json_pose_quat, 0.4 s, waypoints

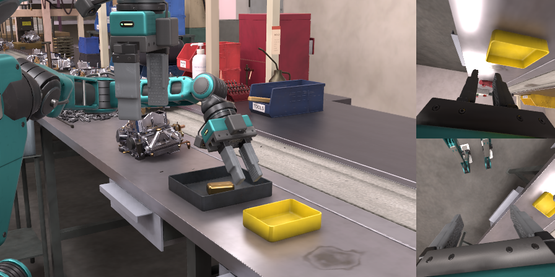R 343 54 308, 0 0 -100, 0 100 0, 94. L 428 359 114, 49 -49 -72, 71 71 0, 30. Camera 609 -613 437, -25 94 -24, 97 26 -1
{"right": {"position": [0.343, 0.054, 0.308], "rotation": [0.000, 0.000, -1.000, 0.000], "gripper": 0.094}, "left": {"position": [0.428, 0.359, 0.114], "rotation": [0.346, 0.355, 0.856, -0.144], "gripper": 0.030}}

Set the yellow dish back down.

{"left": {"position": [0.426, 0.361, 0.124], "rotation": [0.346, 0.355, 0.856, -0.145]}}
